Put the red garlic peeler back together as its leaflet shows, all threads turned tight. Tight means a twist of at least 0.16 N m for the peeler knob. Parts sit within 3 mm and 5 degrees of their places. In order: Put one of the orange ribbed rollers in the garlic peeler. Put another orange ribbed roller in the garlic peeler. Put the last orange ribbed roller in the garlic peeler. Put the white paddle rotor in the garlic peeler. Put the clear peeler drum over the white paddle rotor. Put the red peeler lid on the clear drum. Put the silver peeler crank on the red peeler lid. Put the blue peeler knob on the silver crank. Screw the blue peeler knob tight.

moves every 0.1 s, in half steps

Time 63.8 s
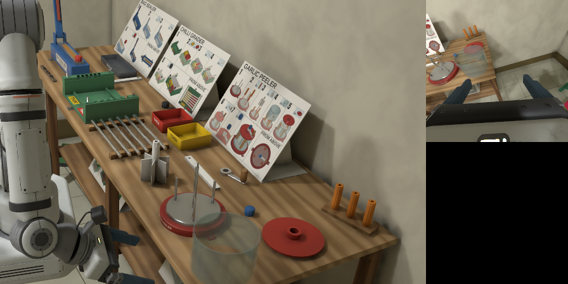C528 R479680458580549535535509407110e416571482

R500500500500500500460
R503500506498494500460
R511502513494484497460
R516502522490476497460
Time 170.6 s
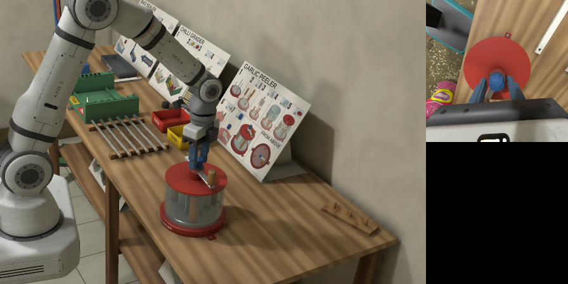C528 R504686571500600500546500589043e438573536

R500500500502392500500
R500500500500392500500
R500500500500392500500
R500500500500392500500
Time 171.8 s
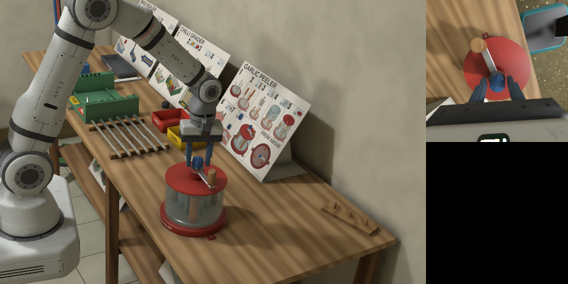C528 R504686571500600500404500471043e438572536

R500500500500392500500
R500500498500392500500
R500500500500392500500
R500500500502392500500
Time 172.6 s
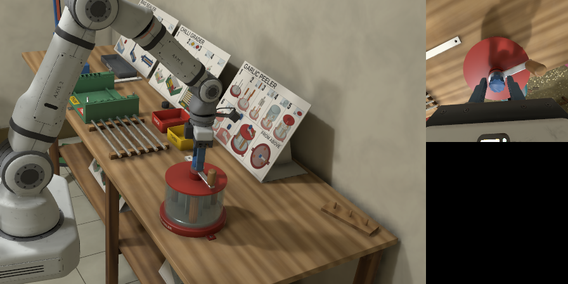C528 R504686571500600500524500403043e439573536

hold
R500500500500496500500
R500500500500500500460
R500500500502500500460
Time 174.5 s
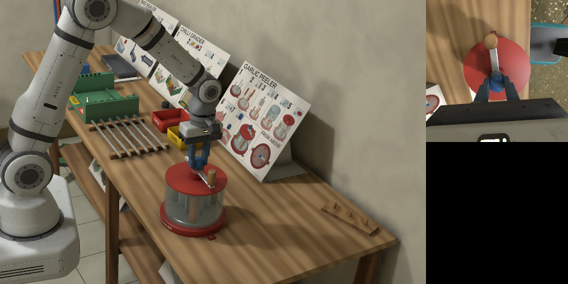C528 R504686571500600501407501463029e438572536

R500500502498608502500
R500500502500608502500
R502500502500608502500
R502500502500608502500
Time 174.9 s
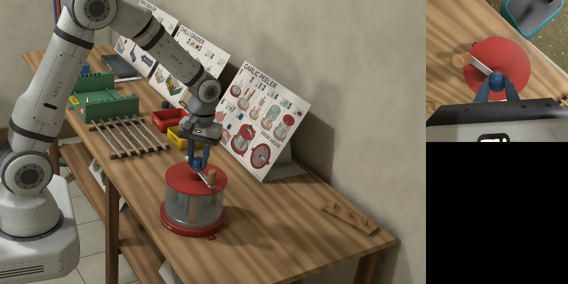C528 R504687571501600500408500539029e438572536

R502500502500608502500
R502500500500608502500
R502500500500608502500
R502500500500608502500
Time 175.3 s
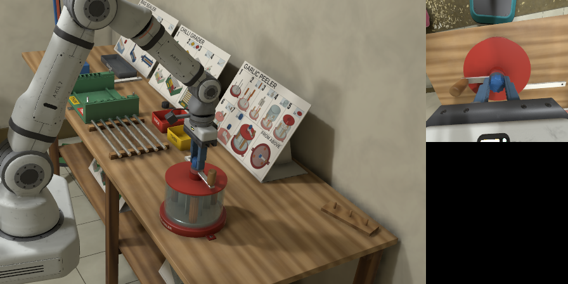C528 R504687571501600500462500593029e438572536

R502500500500608500500
R502500500500608500500
R502500500500610502500
R502500498500610500500
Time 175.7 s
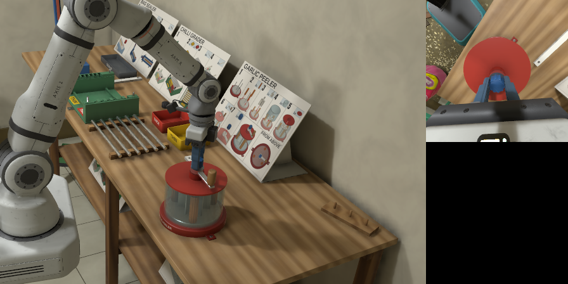C528 R504687571500600500539500592029e438572536

R502500498500608500500
R502500498500608502500
R502500498500608500500
R502500498500608500500
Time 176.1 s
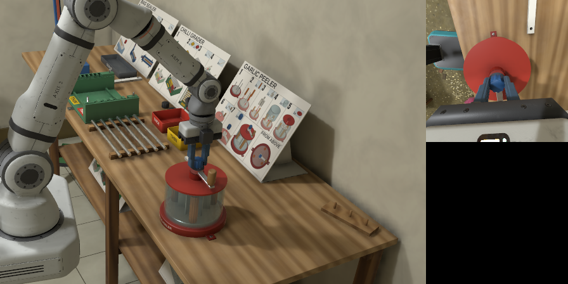C528 R504687571501600500593499538029e438572536

R502500498500608502500
R502500498500608502500
R500500498500608502500
R500500498500608502500
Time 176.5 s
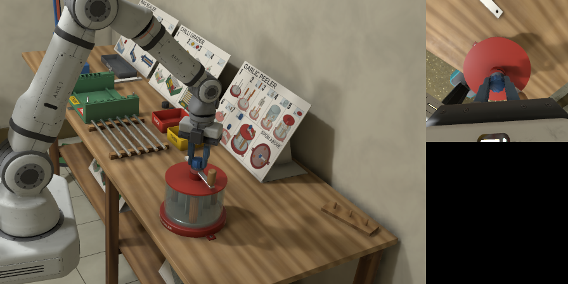C528 R504687571500600500592500462029e438573536

R500500498500602502513
R500500498500566502500
hold
hold
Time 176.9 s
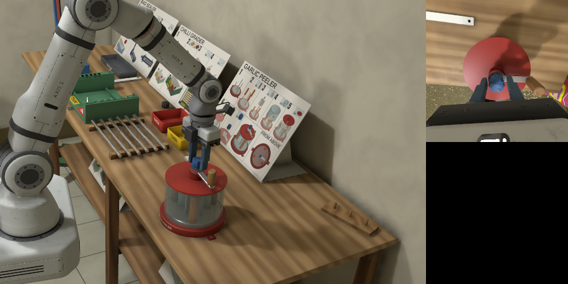C528 R504687571500600500564500423042e439573536

R500500500500492500500
R500500500500456500500
R500500500500416500500
R500500500500396500500
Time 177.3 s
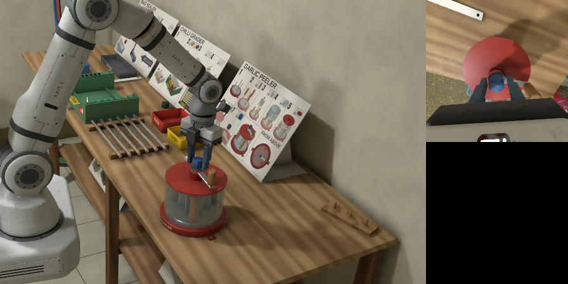C528 R504687571500600500584500446042e439573536

R500500500502392500500
R498500500502392500500
R500500500500392500500
R500498500500392500500
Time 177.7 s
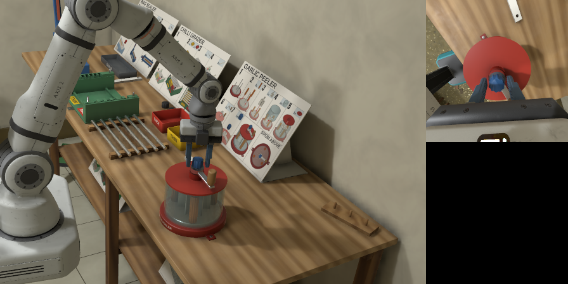C528 R504687571500600500598500521042e439573536

R500500500500392500500
R500500500502392500500
R500500500500392500500
R500498500500392500500
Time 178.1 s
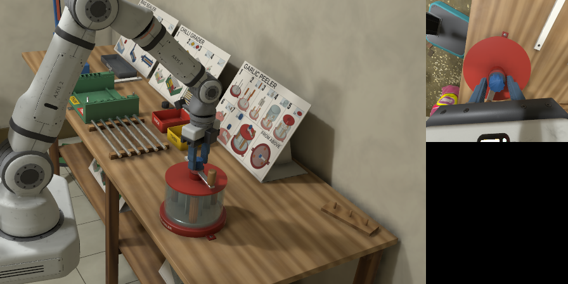C528 R504687571500600500555500584042e439573536

R498498500500392500500
R498500500500392500500
R500500500500392500500
R500500500500392500500
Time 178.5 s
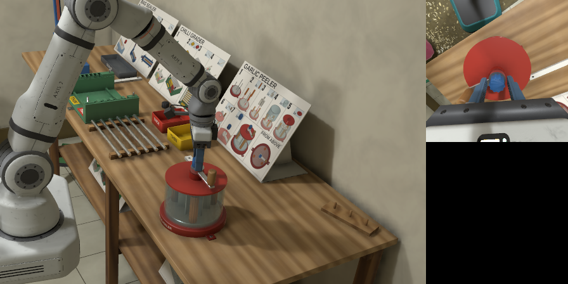C528 R504687571501600500480500598042e438573536

R500500500500394500500
R500500500500394500500
R500500500500392502500
R500500500500392502500
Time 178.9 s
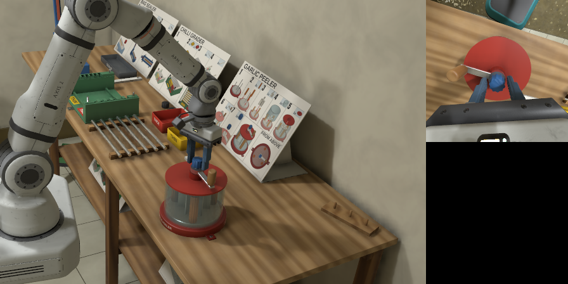C528 R504687571500600500417500555042e439573536

R500500500500392500500
R500498500502392500500
R500498500502392500500
R500500500500392500500
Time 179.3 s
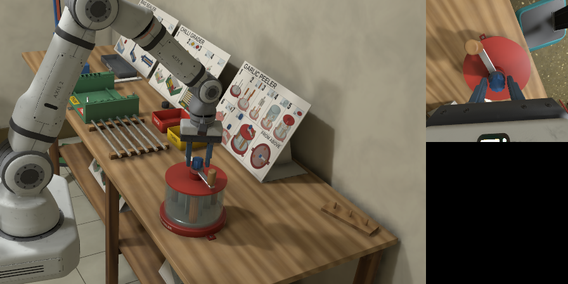C528 R504687571500600500402500480042e439573536

R500500500500392498500
R500500500500392500500
R500500498500392500500
R500500500502392500500
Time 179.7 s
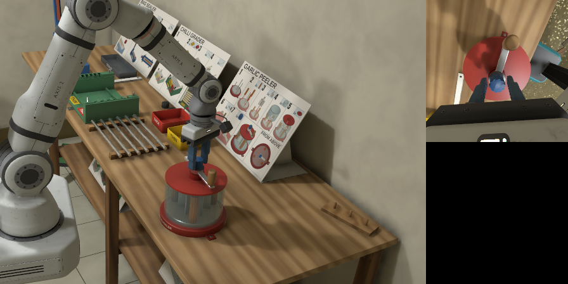C528 R504687571500600500445500417042e439573536

R500500500502392500500
R500498500500392500500
R500500500500400500500
R500500500500436500500
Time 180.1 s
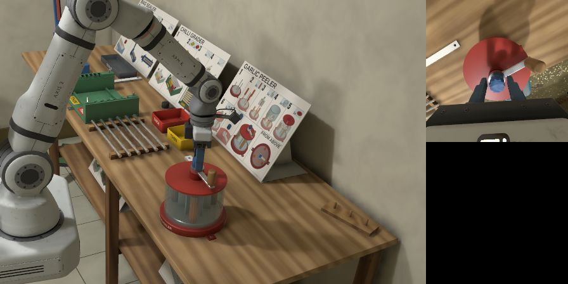C528 R504687571500600500518500402042e439573536

R500500498500474500500
hold
R498500500500500500460
R498500500500502500460
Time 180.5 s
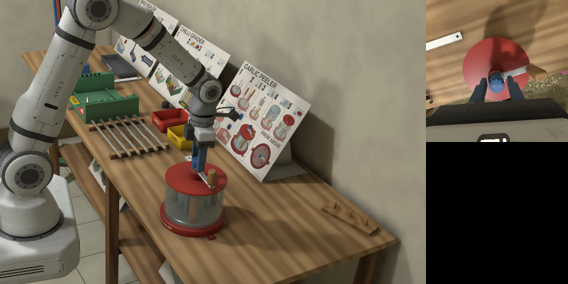C528 R504687571500600500529500404042e439573536

R500498500500502500460
hold
hold
hold
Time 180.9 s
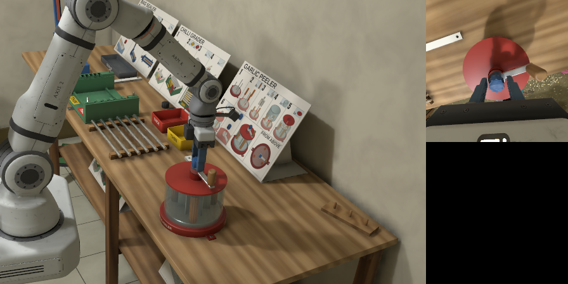C528 R504687571500600500528500404037e439573536

R500500500500500500463
hold
hold
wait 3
R500500500500542500500
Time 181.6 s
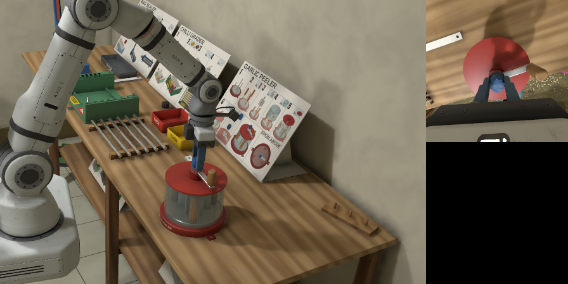C528 R504687571500600500528500404030e439573536

R500500500500586500500
R500500500500606500500
R500500500500608500500
R500500500500608500500
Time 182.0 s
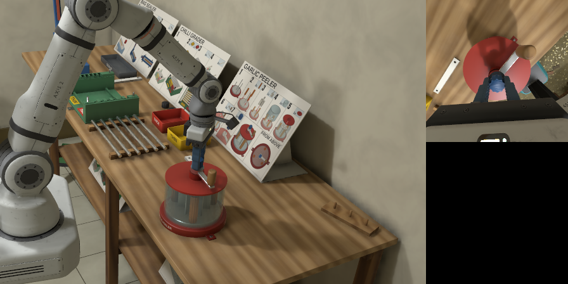C528 R504687571500600500461500408030e439573536

R500500500498608500500
R500500500498608500500
R500500500500608500500
R500500500498608500500
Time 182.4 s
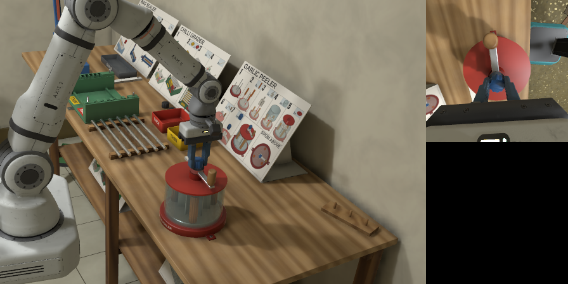C528 R504687571500600501407500462030e438572536

R500500500498608500500
R500500500500608500500
R502500500500608500500
R502500500498608500500
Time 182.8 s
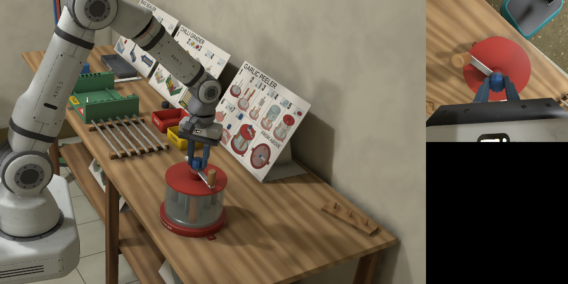C528 R504687571500600500408500539030e438572536

R502500500500608500500
R502500500500608500500
R502502500500610500500
R502502500500608500500
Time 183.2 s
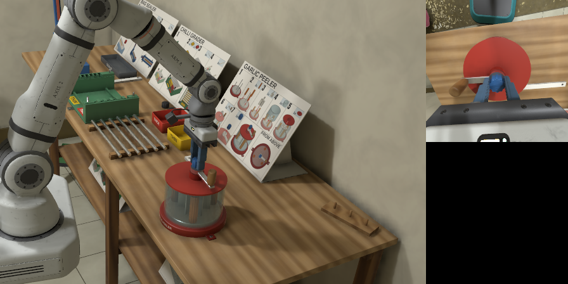C528 R504687571500600500462500593030e438572536

R502502500500608500500
R502502500500608500500
R502502500500608500500
R502502498500608500500
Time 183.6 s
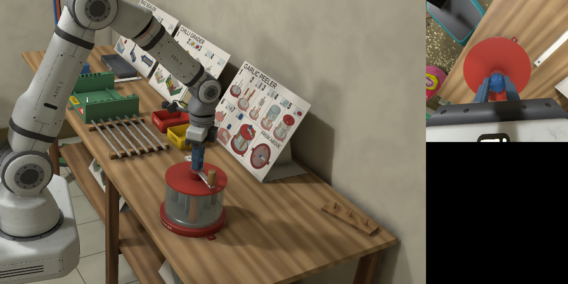C528 R504687571500600500538500592030e438573536

R502502498500608500500
R502502498500608500500
R502502498500608502500
R502502498500608502500
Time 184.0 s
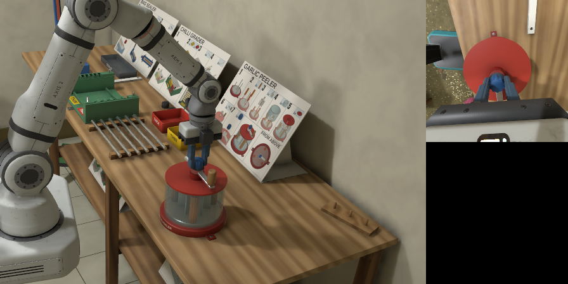C528 R504687571500600500592500538030e439573536

R502502498498610500500
R502502498498610500500
R500502498498608500500
R500502498498608502500
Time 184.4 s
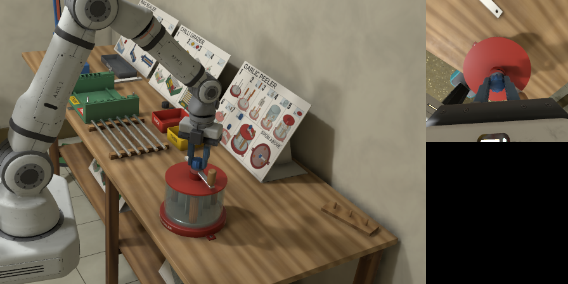C528 R504687571500600500592500461029e439573536

R500502498500600502513
R500502498500564500500
R500502498500526500500
hold
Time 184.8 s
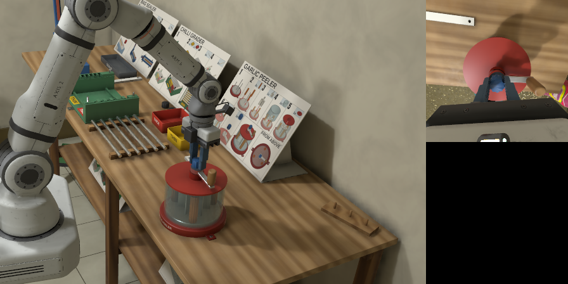C528 R504687571500600500563500423029e439573536

hold
hold
hold
R500500500
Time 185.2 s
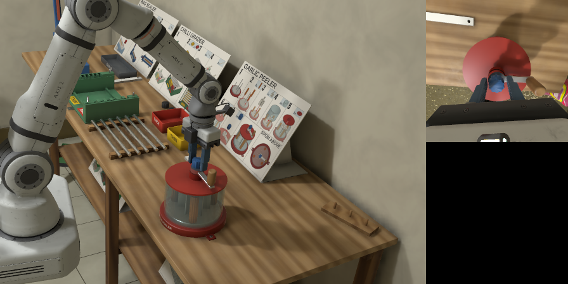C528 R504687571500600500563500423042e439573536

R500498500500492500500
R500498500500452500500
R500500500500412500500
R500500500500390500500
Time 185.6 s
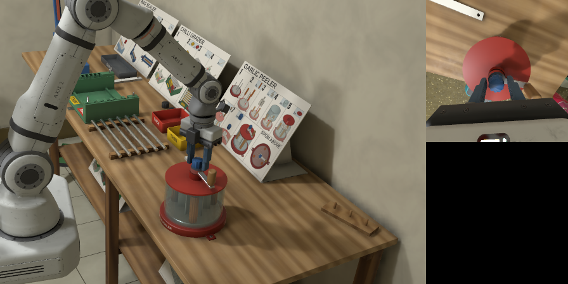C528 R504687571500600500585500447042e439573536

R500500500500386500500
R500500500500386500500
R498500500500386500500
R498500500500386500500
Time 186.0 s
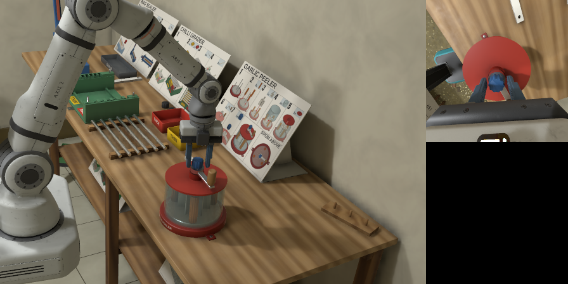C528 R504687571500600500596500526042e439573536

R500498500500386500500
R500500500500386502500
R500500500500384502500
R500500500502384500500
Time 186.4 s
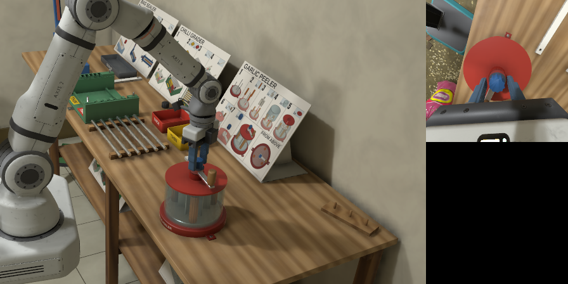C528 R504687571500600500545500589042e439573536

R500498500502386500500
R500500500500386500500
R500500500500386500500
R500500500500386500500
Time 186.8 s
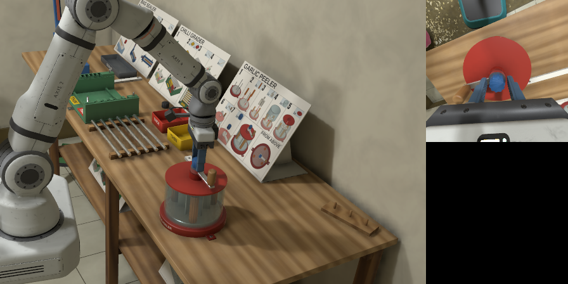C528 R504687571500600500465500594042e439573536

R500500500500394500500
R500500500500432500500
R500500500500474500500
hold
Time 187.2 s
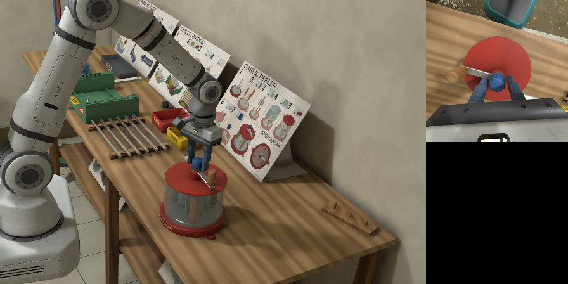C528 R504687571500600500424500565042e439573536

R500498500500500500460
R500500500500500500460
R500500500500500500461
hold
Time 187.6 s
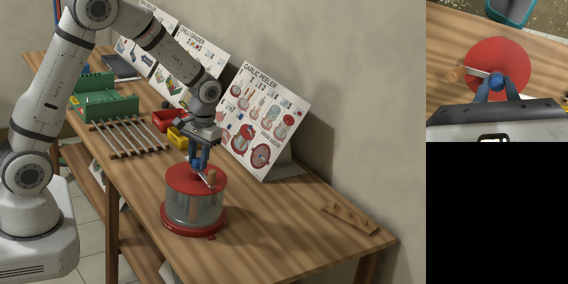C528 R504687571500600500423500564030e439573536

R500500498500506500500
R500500498500540500500
R500500498500578500500
R500500498500596500500
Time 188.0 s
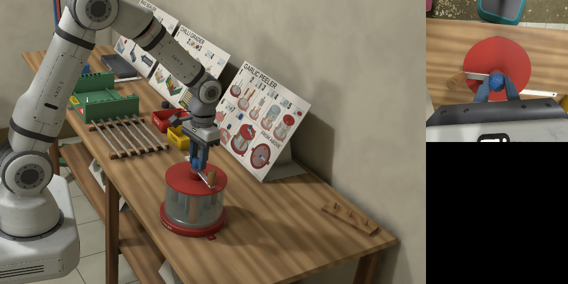C528 R504687571500600500444500583030e439573536

R500500498500600500500
R500500498498600500500
R500500500498600500500
R500500500500600500500
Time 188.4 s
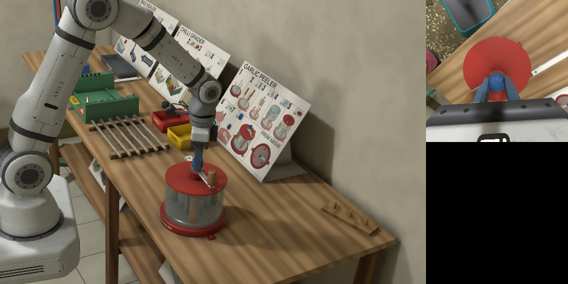C528 R504687571500600500513500599030e439573536

R500500500500600500500
R500500500498600500500
R500500500498600500500
R500500500498600500500
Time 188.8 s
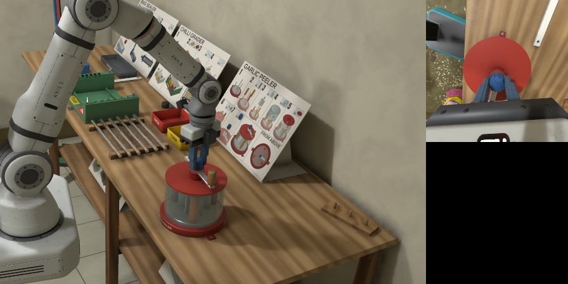C528 R504687571500600500575500566030e439573536

R500500500498600500500
R500500500498600502500
R500500500500594502500
R500500500500562500500
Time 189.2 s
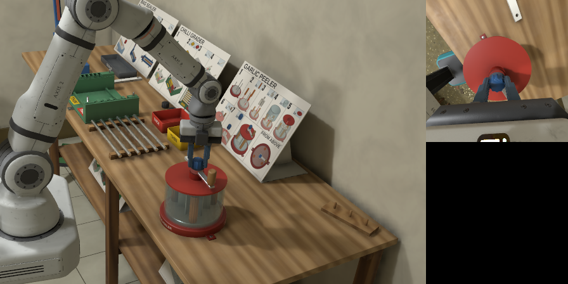C528 R504687571500600500600500502030e439573536

hold
hold
hold
R502500500500544502500
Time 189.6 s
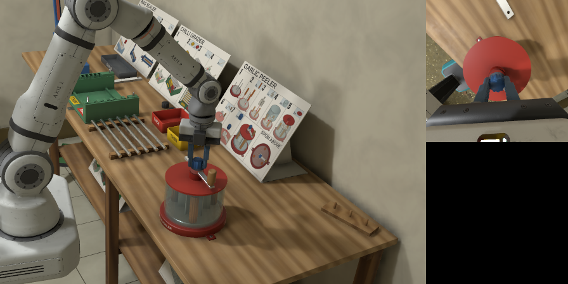C528 R504687571500600500600500491029e439573536

R502500500500576502500
R502500500500562500500
hold
hold
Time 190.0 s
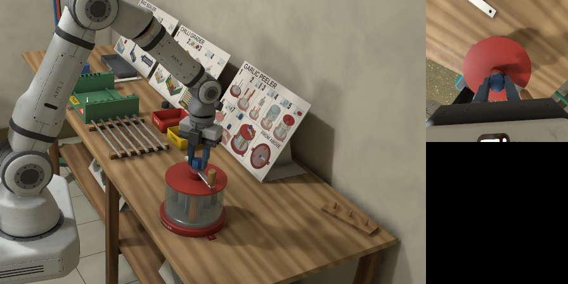C528 R504687571500600500591500459030e439573536

hold
R502500500500504500530
hold
hold
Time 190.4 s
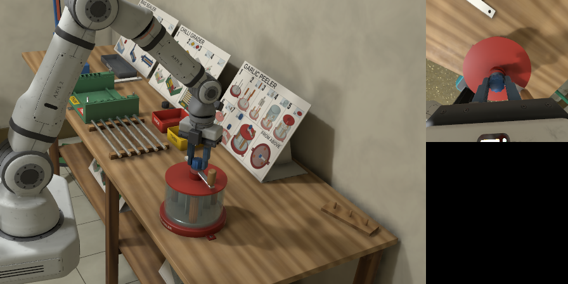C528 R504687571500600500590500457037e439573536

hold
hold
R498500500
hold
hold
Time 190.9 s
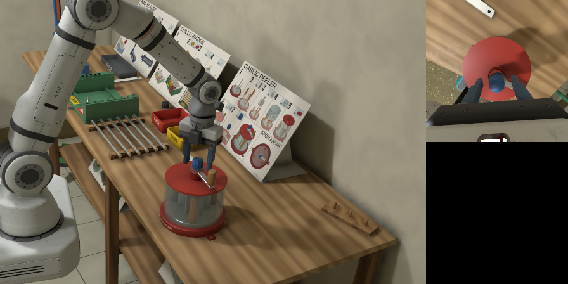C528 R504687571500600500590500457060e439573536

R500492500
R500478500
R496460498
R492444495
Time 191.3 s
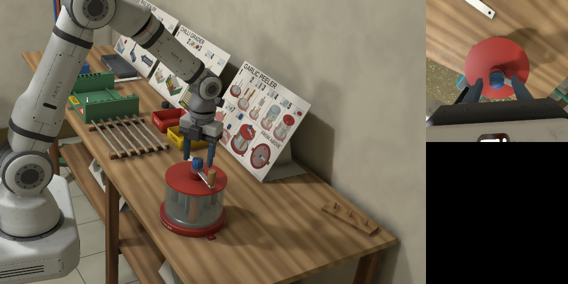C528 R504683571500600500590500457060e436572535

R487438493
R481440490
R479452490
R481466490
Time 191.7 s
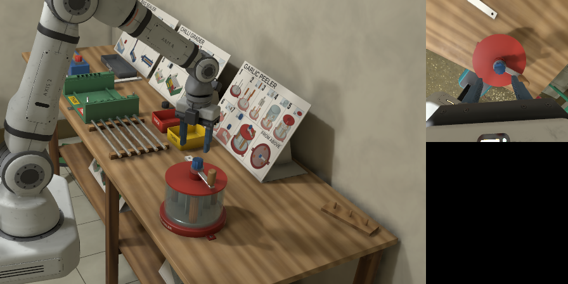C528 R500671569500600500590500457060e428568531

R487482493
hold
hold
R500500500
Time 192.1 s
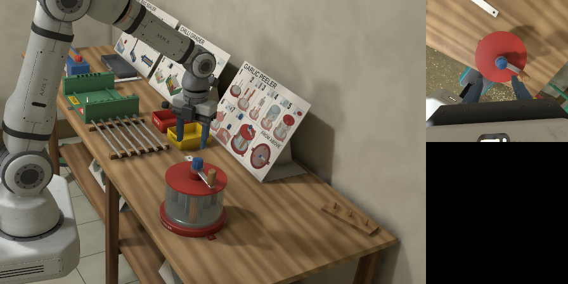C528 R499669568500600500590500457060e426567529

hold
hold
hold
hold
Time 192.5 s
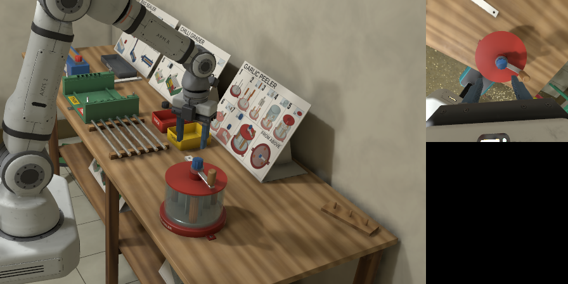C528 R499669568500600500590500457060e426567529

hold
hold
hold
hold
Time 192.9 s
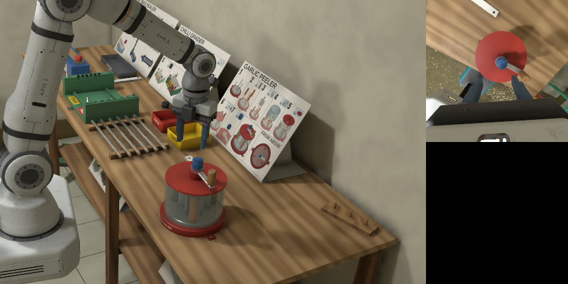C528 R499669568500600500590500457060e426567529

done
